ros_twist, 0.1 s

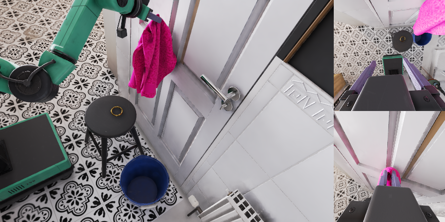R 680 -256 1063, 80 23 -55, 28 -96 0, 11. L 541 27 1084, 0 0 -100, 0 -100 0, 80. Camera 271 -812 1457, 44 42 -80, 82 -56 15

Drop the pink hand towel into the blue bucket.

right_twist: {linear: {x: -0.213, y: -0.008, z: 0.063}, angular: {x: -0.10, y: 0.33, z: -0.01}}
right_gripper: {position: 0.006}
left_twist: {linear: {x: 0.000, y: 0.000, z: 0.000}, angular: {x: 0.00, y: 0.00, z: 0.00}}
left_gripper: {position: 0.080}
